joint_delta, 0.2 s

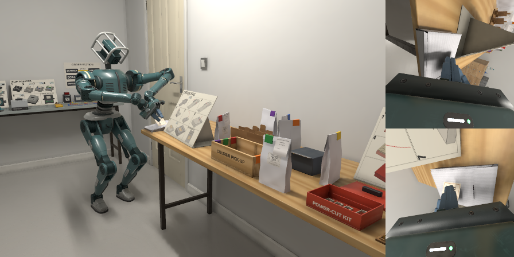R joints 81 26 -89 70 -68 48 -133, 600 -9 71, 18 68 -71, -19 -68 -71, 0. L joints 103 23 -122 108 -145 60 2, 560 57 76, 77 -11 -63, 58 -29 76, 0. Torso joints 278. Base. Camera 2014 -1220 435, -66 72 -22, 74 67 0

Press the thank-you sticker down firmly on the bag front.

R494471499473495494500500 L480501495492478496507501 B500500500
